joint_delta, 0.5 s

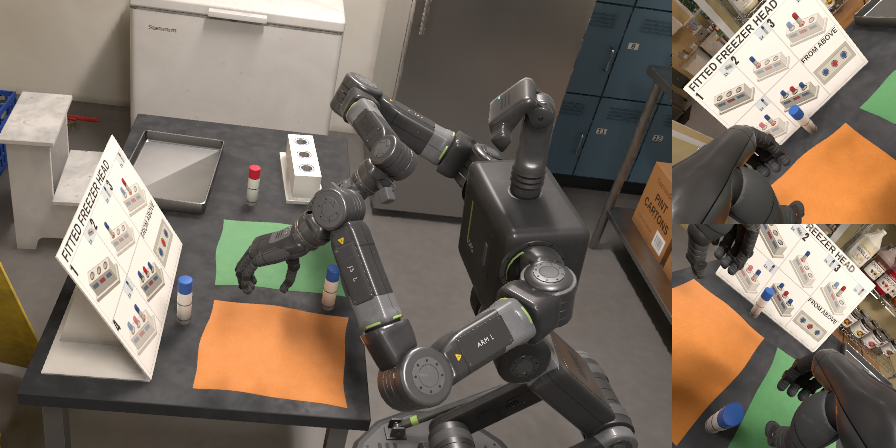R joints 116 22 -84 120 -105 100 -81, 417 -22 151, 0 -1 -100, 100 -8 0, 38, tips 15 22 124, 21 74 125, 4 75 125, -12 77 122, -27 79 109. L joints 85 34 -46 102 59 -101 37, 547 153 167, 0 0 -100, -97 24 0, 43, tips 15 -18 124, 21 -76 125, 4 -76 125, -12 -77 122, -27 -79 109. Torso joints 210. Base. Camera 676 1233 1033, -18 -82 -55, -98 12 14

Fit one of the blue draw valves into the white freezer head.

R518419458477506482573506t500496500i500502500m500501500r500500500l500500500 L501499500500500500501501t499501500i500499500m500500500r500500500l500500500
